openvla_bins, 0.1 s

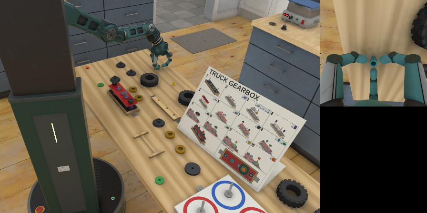R -9 -228 1592, -6 78 63, -99 5 -15, 32, tips 0 -24 137, 21 12 136, -21 12 136. Base. Camera 836, 5 -78 -63

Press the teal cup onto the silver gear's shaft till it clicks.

128 128 128 128 128 128 45 128 130 128 126 127 128 129 127 128 128 128 128
